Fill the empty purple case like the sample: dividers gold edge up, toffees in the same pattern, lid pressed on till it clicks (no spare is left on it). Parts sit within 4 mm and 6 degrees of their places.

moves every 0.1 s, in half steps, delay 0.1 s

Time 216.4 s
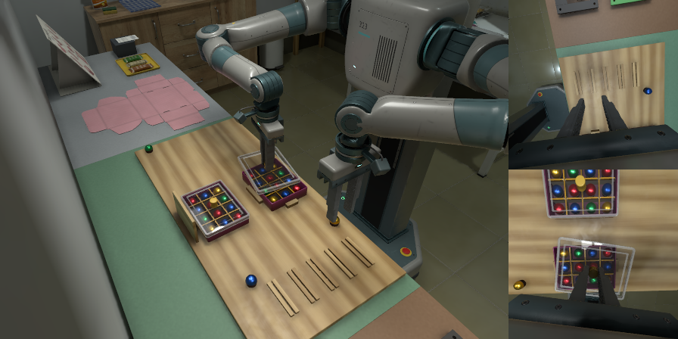C540 R506674458500600500460500592021e465604534 L545653389500600500415500447042e622570356

R520528487500478500500
hold
hold
hold
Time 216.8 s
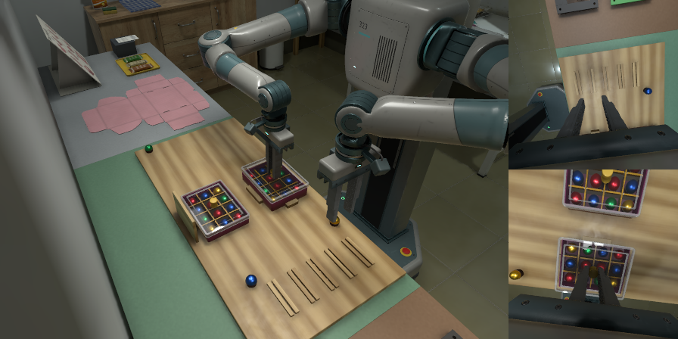C540 R510678455500600501448500586021e467607528 L545653389500600500415500447042e622570356

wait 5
R501502503499498502500
R499506502
R501510503
R501510503
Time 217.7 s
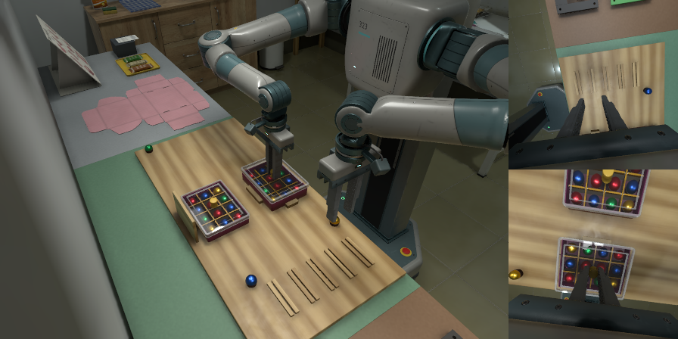C540 R510679455500600500448500585021e467607528 L545653389500600500415500447042e622570356

R501512503
R501512503
R501514503
R501512503
